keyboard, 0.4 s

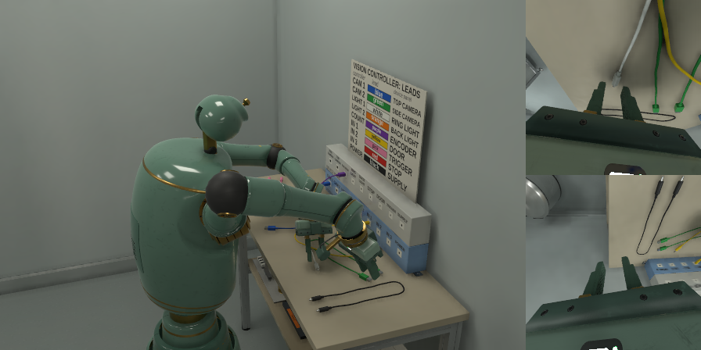R 242 750 1099, 37 91 22, -51 0 86, 31. L 143 927 1437, 4 90 -43, 99 1 13, 29. Base. Camera 1766, -1 40 91, 100 3 0

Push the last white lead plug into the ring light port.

L> d3 f10 w4 e1 l1 z3
